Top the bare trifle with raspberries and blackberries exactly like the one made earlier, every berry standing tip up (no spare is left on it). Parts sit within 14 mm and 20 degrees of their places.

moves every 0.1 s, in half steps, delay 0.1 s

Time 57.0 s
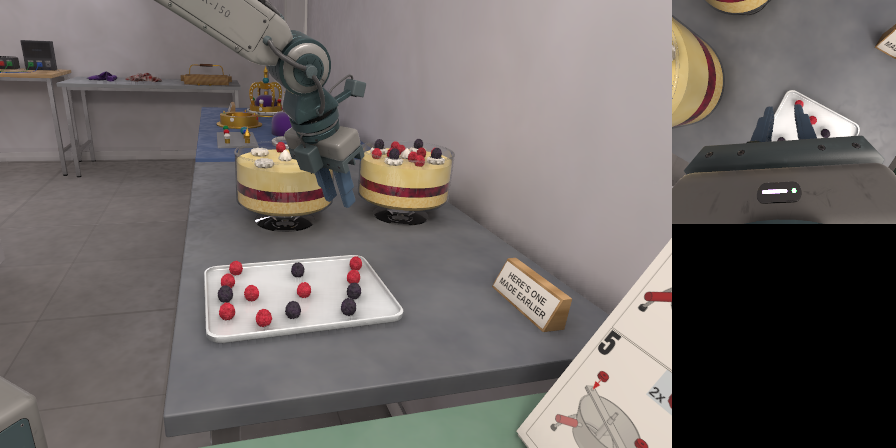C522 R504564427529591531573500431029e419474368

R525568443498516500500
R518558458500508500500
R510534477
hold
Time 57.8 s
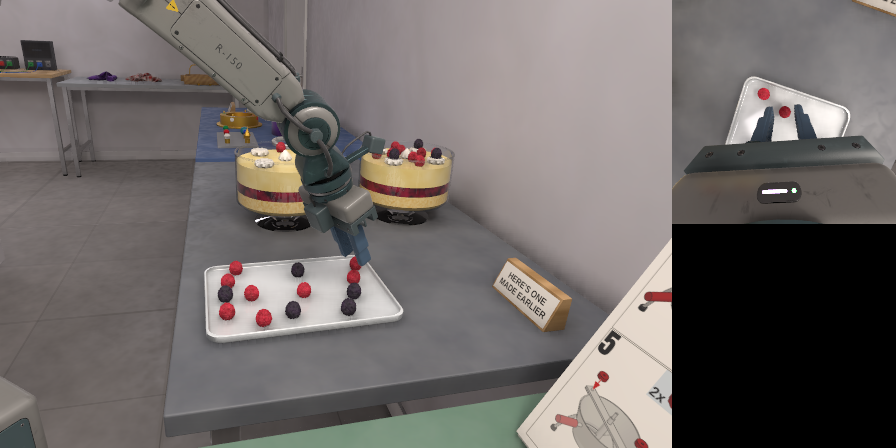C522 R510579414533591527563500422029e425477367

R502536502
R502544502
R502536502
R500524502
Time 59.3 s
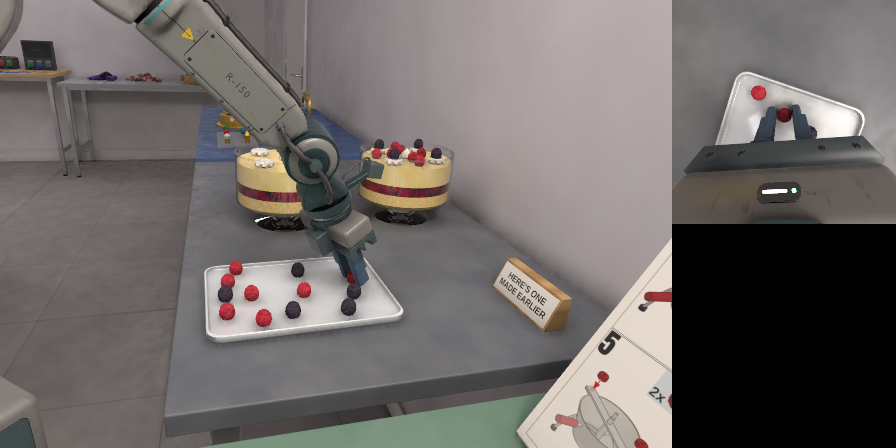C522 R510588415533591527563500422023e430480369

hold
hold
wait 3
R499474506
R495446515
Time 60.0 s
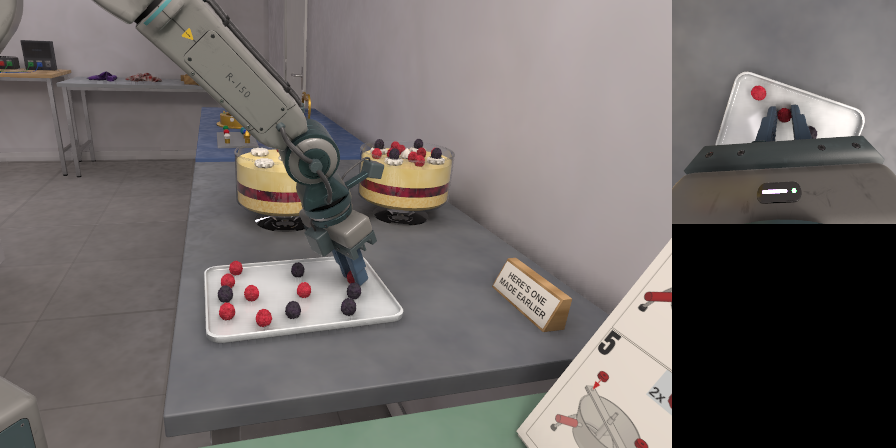C522 R510588415533591527563500422020e430480369

R489418533
R481412550
R476410567500498500500
R473414573
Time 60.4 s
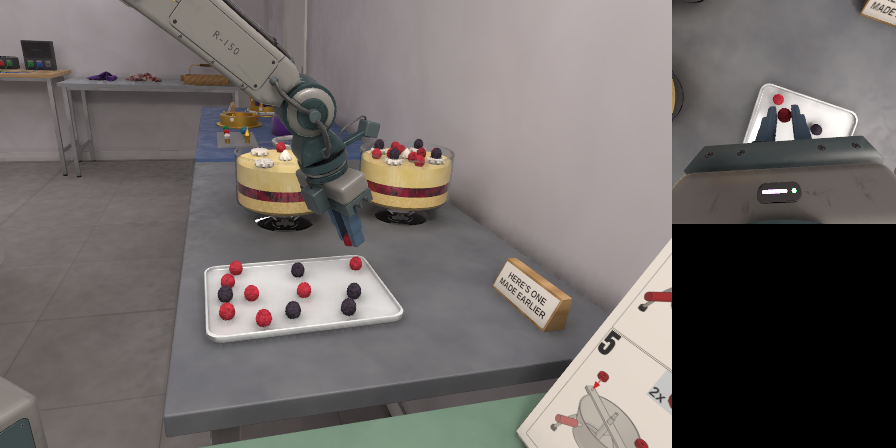C522 R508573422533591527563500422020e422476370

R474422579502496498500
R470428587
R469436592500496500500
R467440596500496500500
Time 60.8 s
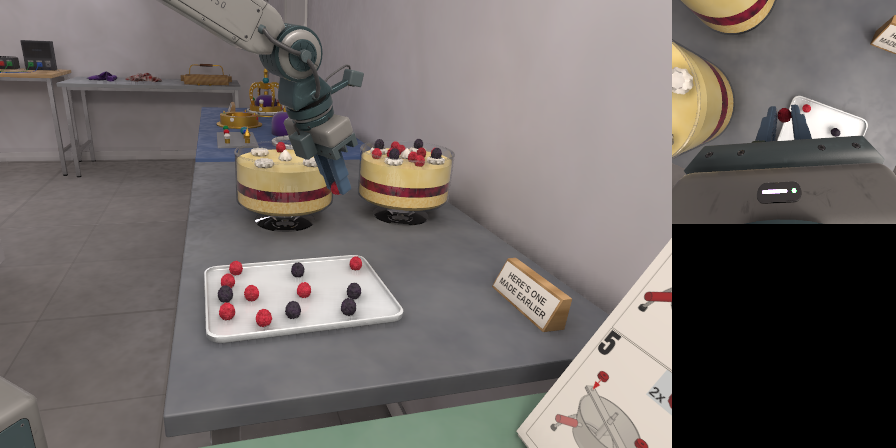C522 R502557438533590528565500424020e415474374

R465450598
R464456600502496498500
R464464604
R464474606502496498500
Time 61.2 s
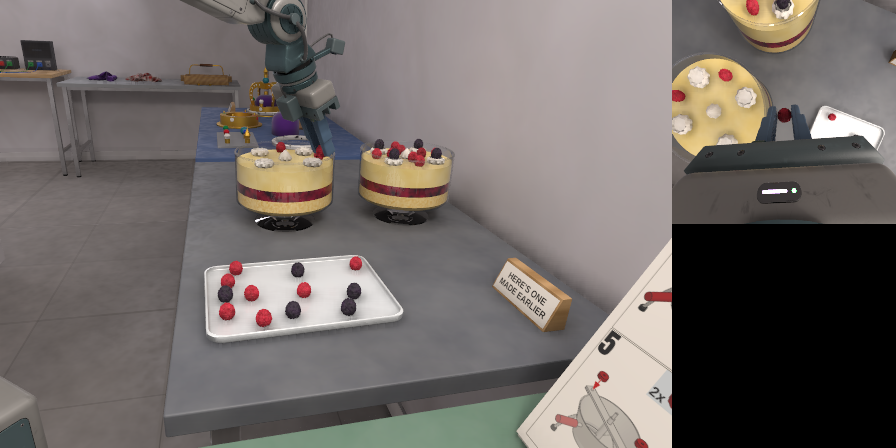C522 R495547458533590529567500425020e413476381

R464488606
R465500598500496500500
R472510581
R480516562
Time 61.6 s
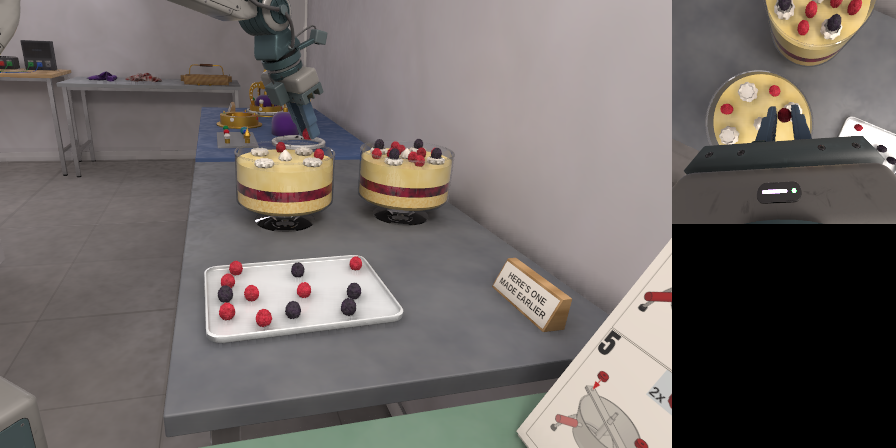C522 R488545478532590530568500427020e413482392

R489512535
hold
hold
R500498498502500500500
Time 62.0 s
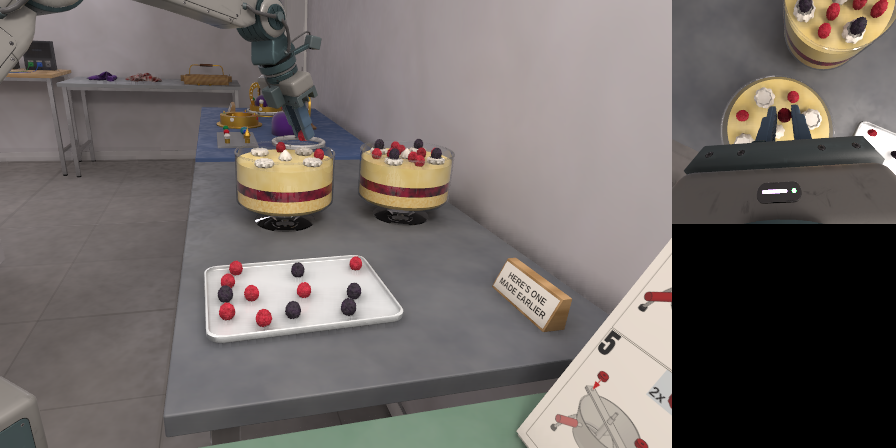C522 R486547485532590530568500427020e413486398

R500500500
hold
R500512498
R498530500
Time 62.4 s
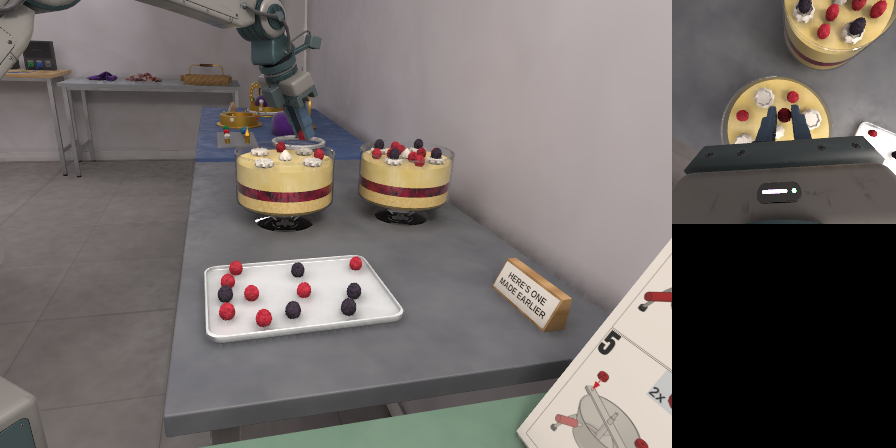C522 R486547485532590531568500427020e413485398

R496542500
R498542500
R498532498
R500520498
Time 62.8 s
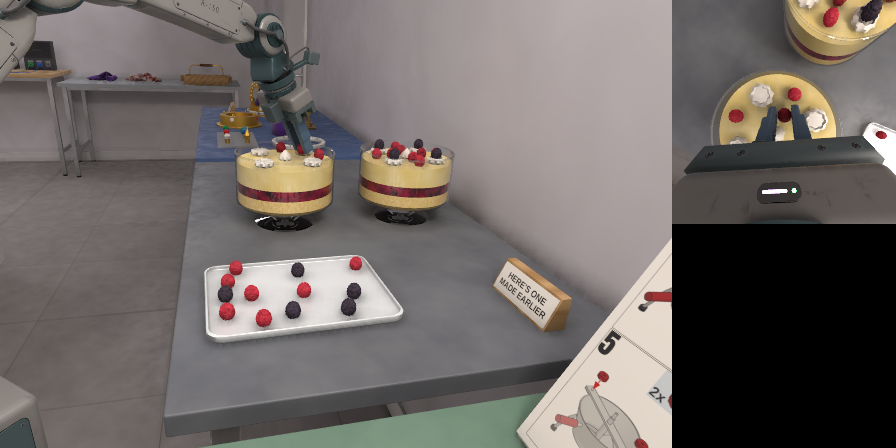C522 R485555485532590530568500427020e413486398

R500510500500500500509
hold
hold
hold
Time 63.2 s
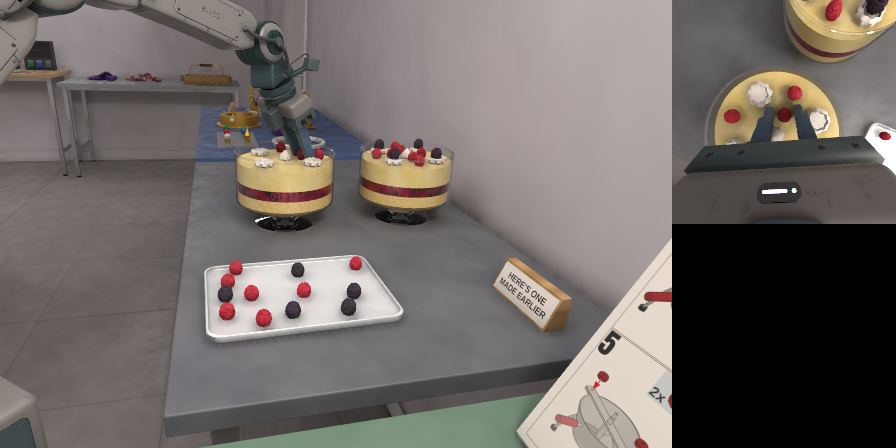C522 R485557484532590530568500427029e413486399

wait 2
R500472496
R501448486500502500500
R503440449
R507456411500504502500
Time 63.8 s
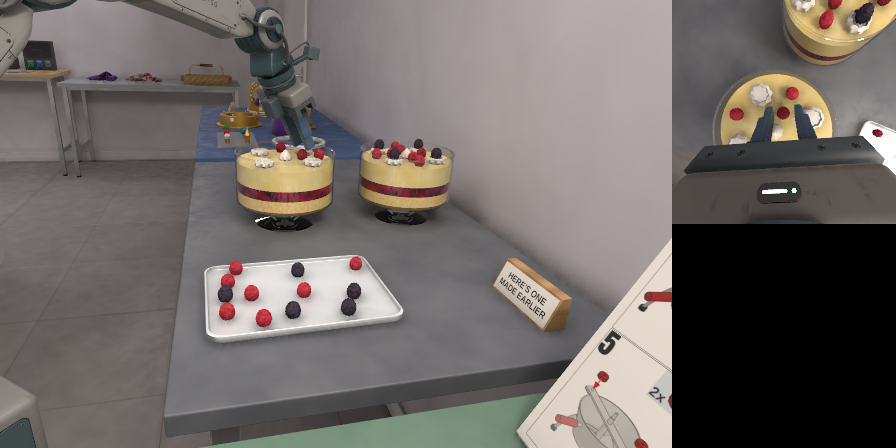C522 R485550483532590530568500426029e413485397

R509476385498508502500
R508494379498512502500
R508514381498514502500
R510524380498514502500
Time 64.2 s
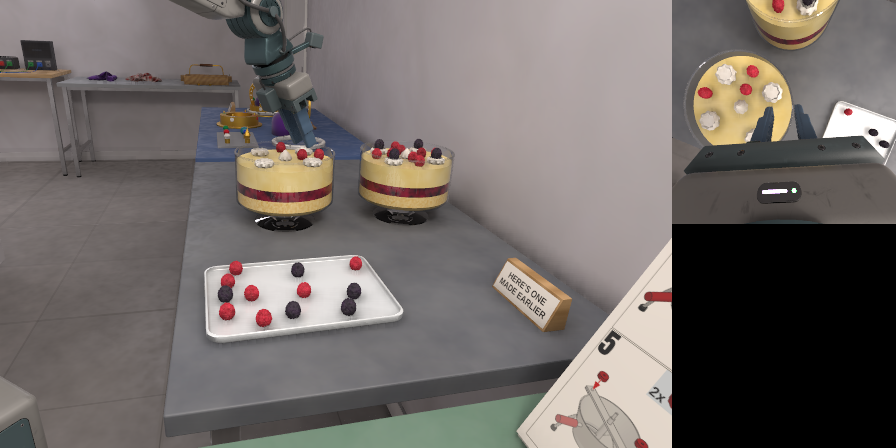C522 R487546460533590528563501423029e408475384

R508536383498514502500
R507544387498514502500
R507554389498514502500
R509560391496512502500
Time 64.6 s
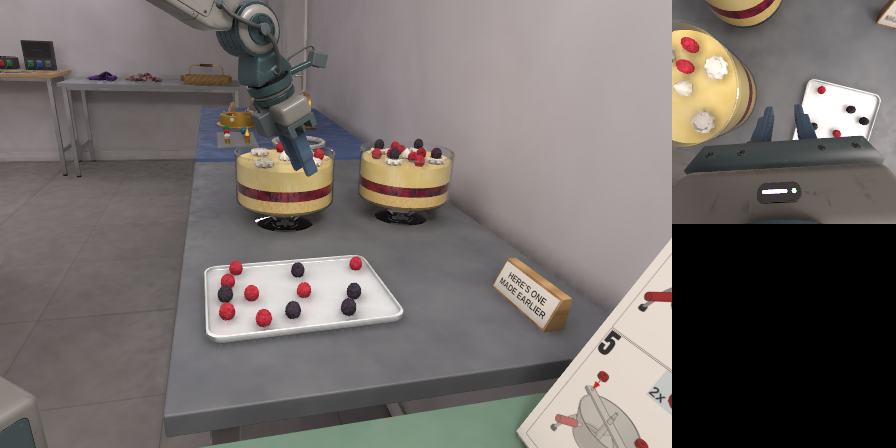C522 R489554437535591524555501417029e404470373

R508566395496512502500
R508568401498514502500
R507570407498514502500
R505570413498510502500
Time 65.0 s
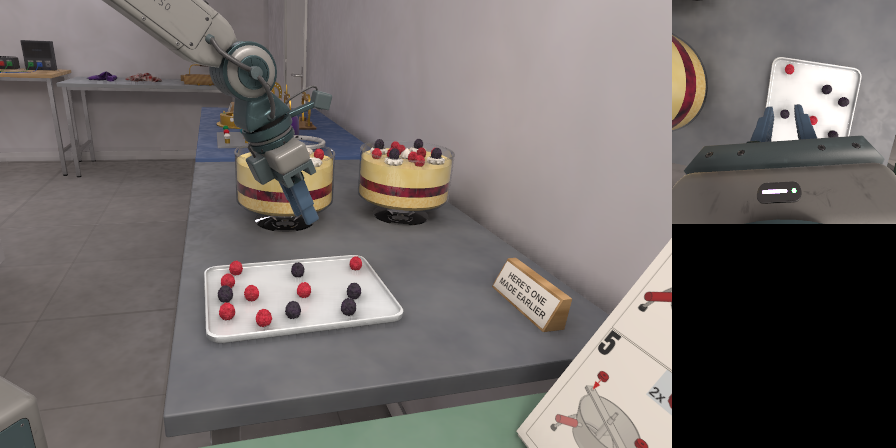C522 R490567416535591520548500412029e404468368

R505562429498506500500
R505550445
R501528470500502500500
hold
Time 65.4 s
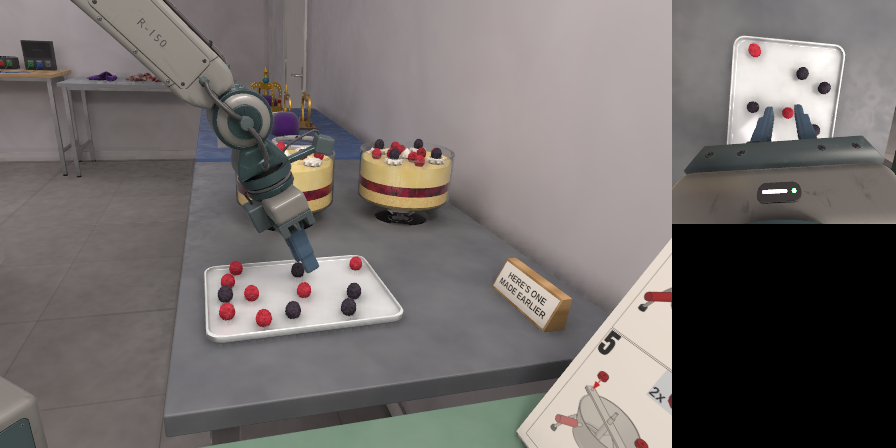C522 R491579403536592517544500410029e408469366

R500500500
hold
hold
R500520500
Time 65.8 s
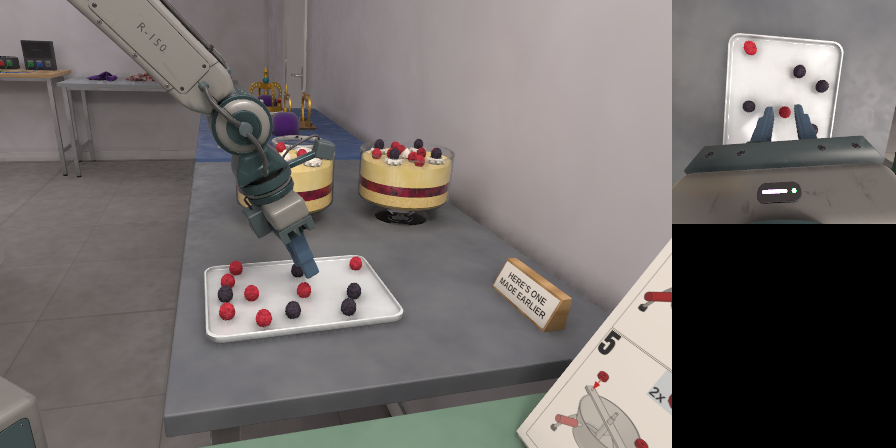C522 R492579403536592517544500410029e409469365

R502538502
R504546502
R504536502
R500526500
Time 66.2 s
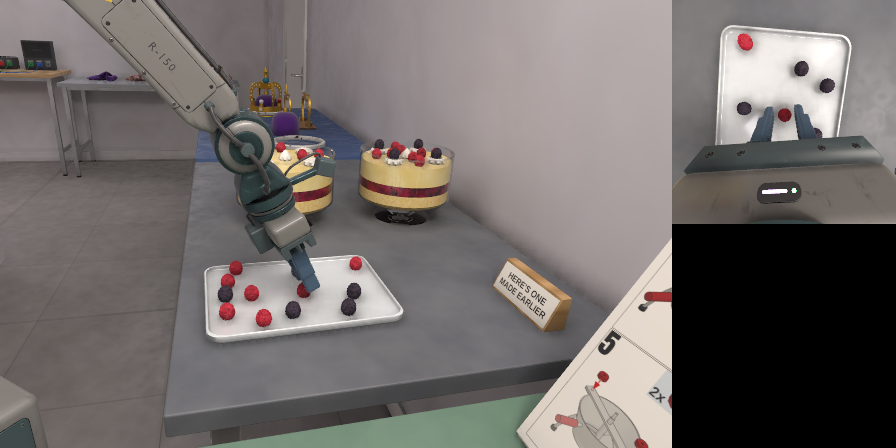C522 R492586403536592517544500410029e412471367

R498516500
hold
hold
hold
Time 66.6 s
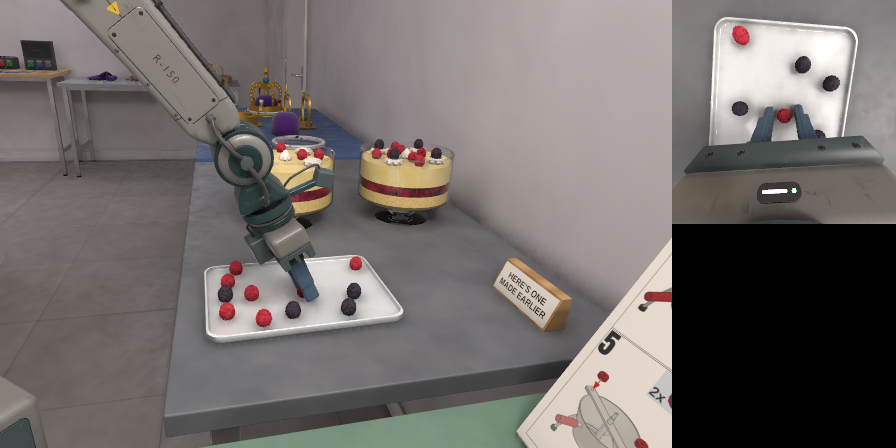C522 R492589403536592517544500410029e415472368

R502500500500500500494
hold
R500500500
hold
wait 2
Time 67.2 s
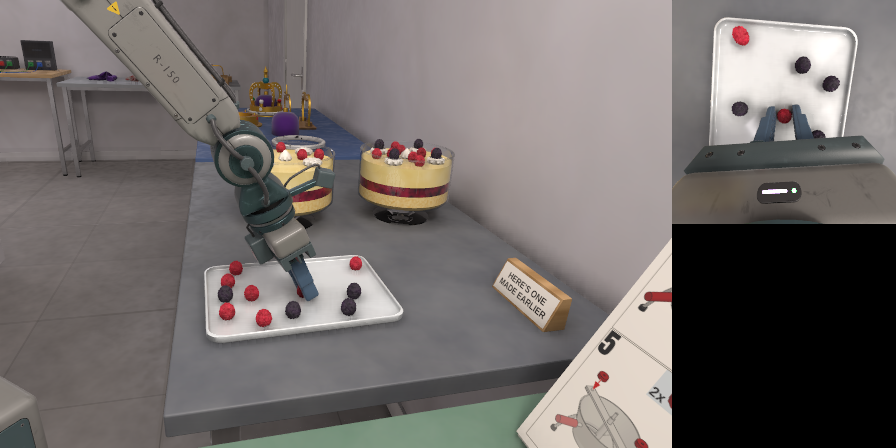C522 R492589403536592518544500410023e415472368

R500500500500500500497
R500500500500500500496
hold
hold
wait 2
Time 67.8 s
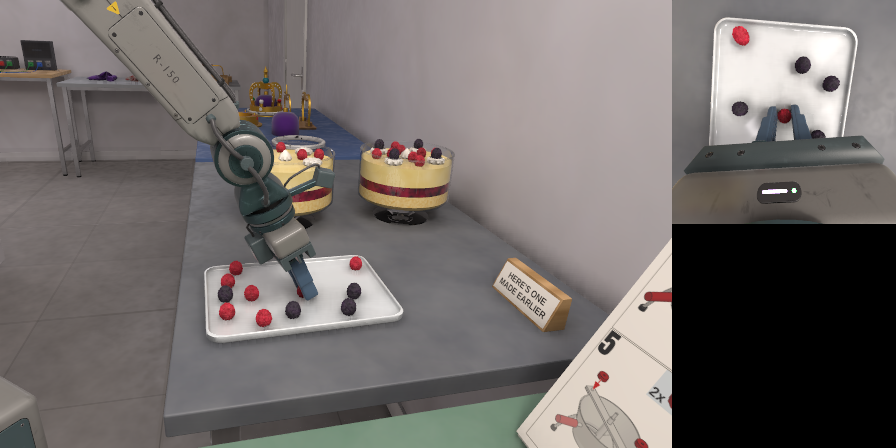C522 R492589403536592517544500410020e415472368

R499476510
R496452522
R493428547500494500500
R489420567500486500500
R486420582502478500500
